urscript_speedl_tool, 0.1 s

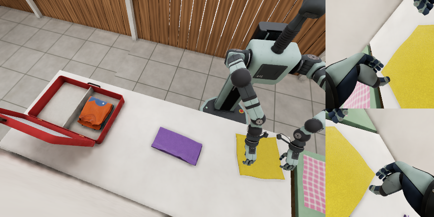R 483 998 225, 1 100 -5, -5 -5 -100, 31, tips 13 18 104, 17 61 106, 3 61 106, -11 61 102. L 673 997 200, -2 100 -5, 19 5 98, 30, tips 13 -18 104, 17 -60 105, 3 -61 106, -10 -61 102. Base. Camera 1082, 0 87 48, 100 0 0

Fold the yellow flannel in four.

speedl(in_tool([0.000, 0.000, 0.000, 0.00, 0.00, 0.00]), a=5) # right
rq_move(158) # right
set_thumb([0.000, 0.000, 0.000]) # right
set_index([0.000, 0.000, 0.000]) # right
set_middle([0.000, 0.000, 0.000]) # right
set_ring([0.000, 0.000, 0.000]) # right
speedl(in_tool([0.000, 0.000, 0.000, 0.00, 0.00, 0.00]), a=5) # left
rq_move(162) # left
set_thumb([0.000, 0.000, 0.000]) # left
set_index([0.000, 0.000, 0.000]) # left
set_middle([0.000, 0.000, 0.000]) # left
set_ring([0.000, 0.000, 0.000]) # left
set_base([0.001, 0.029, 0.02])
